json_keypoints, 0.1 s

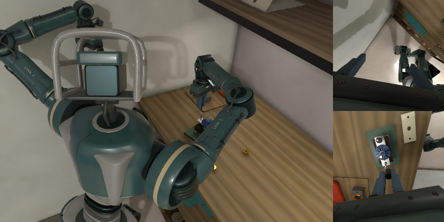R 532 -2 182, 1 0 -100, -98 18 -1, 15. L 283 389 373, 0 0 -100, 0 -100 0, 110. Base. Camera -349 -486 930, 62 48 -62, 61 -79 1
{"right": {"points": [530.9, -2.2, 302.5, 548.8, -5.1, 182.5, 514.3, 1.2, 182.4]}, "left": {"points": [282.5, 388.8, 493.0, 282.5, 323.8, 373.0, 282.6, 453.8, 372.9]}, "base": [0.0, 0.0, 0.000]}

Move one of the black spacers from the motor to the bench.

{"right": {"points": [494.5, 6.0, 308.1, 509.3, 3.4, 188.2, 480.1, 8.7, 188.1]}, "left": {"points": [282.4, 388.7, 493.0, 282.5, 323.7, 373.0, 282.5, 453.7, 373.0]}, "base": [-0.2, 0.1, 0.000]}
